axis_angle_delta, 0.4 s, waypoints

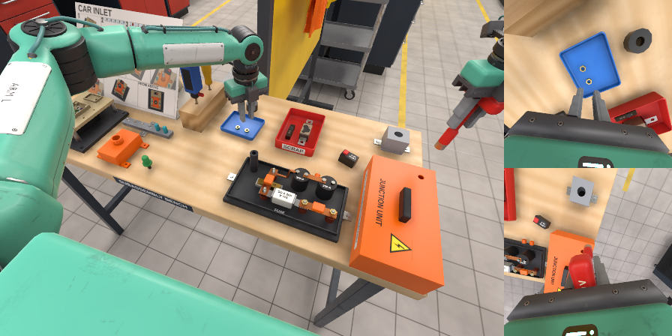R 642 -256 215, 0 -1 -100, 37 -93 0, 21. L 688 232 71, -1 -1 -100, 74 -67 0, 18. Base. Camera 130 25 542, 60 21 -77, 32 -95 0

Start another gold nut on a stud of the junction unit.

right position: 0.0 0.0 0.1; gripper: 0.0
left position: 0.4 0.3 -5.2; rotation: 0.03 -0.04 1.00 7.0
base: 0.0 0.0 0.0
